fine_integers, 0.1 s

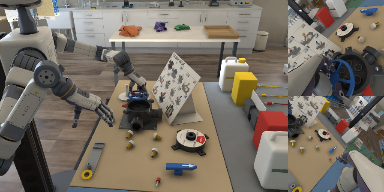R 301 -454 1100, 0 0 -100, 100 0 0, 96, tips 15 -12 123, 21 106 124, 4 106 125, -13 107 122, -28 104 102. L 527 -19 944, -6 0 -100, -86 51 5, 18, tips 17 -24 107, 18 -68 108, 6 -46 63, -10 -43 56, -22 -42 51. Base. Camera 358 -1137 1552, 16 87 -47, 98 -19 -2
30143,-45415,110037,22201,22222,-26,9600,1493,-1203,12306,2112,10565,12424,394,10633,12532,-1255,10669,12163,-2814,10436,10223,52714,-1907,94405,15336,-26848,-512,1797,1705,-2385,10689,1772,-6808,10812,620,-4556,6275,-1012,-4321,5585,-2182,-4189,5071,0,0,0

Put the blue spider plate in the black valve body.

30116,-45398,110053,22203,22222,1,9600,1492,-1200,12307,2112,10562,12425,393,10631,12533,-1256,10666,12164,-2815,10434,10224,52409,-5343,94129,14648,-27557,-683,306,1704,-3071,10396,1818,-5952,10450,623,-4478,6339,-1020,-4287,5594,-2138,-4161,5132,-2,15,4
